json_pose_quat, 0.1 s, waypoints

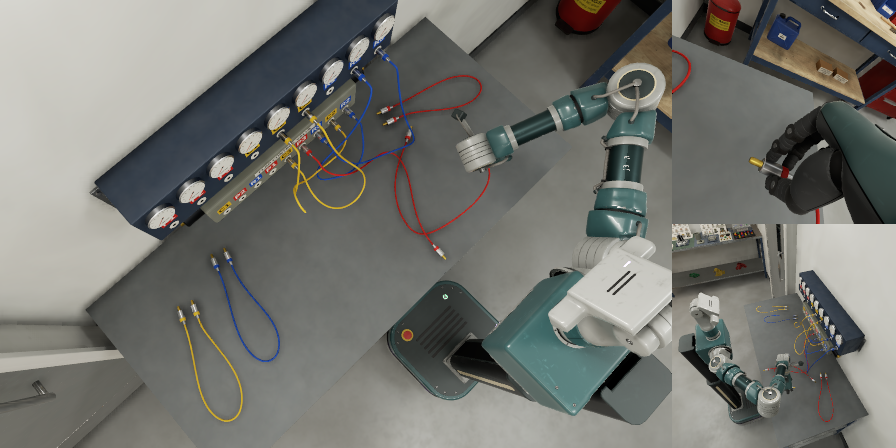R 400 -304 138, 9 -4 -99, -30 -95 1, 10, tips 16 29 124, 26 52 125, 4 54 124, -10 42 56, -22 42 51. Base. Camera 331 306 1322, 16 -15 -97, -69 -72 0
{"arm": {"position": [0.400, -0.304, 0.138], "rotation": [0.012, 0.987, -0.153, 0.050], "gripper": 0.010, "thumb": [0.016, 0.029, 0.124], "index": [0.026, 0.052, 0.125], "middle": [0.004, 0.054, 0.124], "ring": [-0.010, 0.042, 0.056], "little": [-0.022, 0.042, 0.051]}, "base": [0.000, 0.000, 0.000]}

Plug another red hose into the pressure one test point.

{"arm": {"position": [0.388, -0.304, 0.151], "rotation": [0.009, 0.994, -0.099, 0.050], "gripper": 0.000, "thumb": [0.020, 0.056, 0.113], "index": [0.021, 0.039, 0.119], "middle": [0.005, 0.043, 0.118], "ring": [-0.011, 0.042, 0.056], "little": [-0.021, 0.041, 0.053]}, "base": [0.000, 0.001, 0.000]}
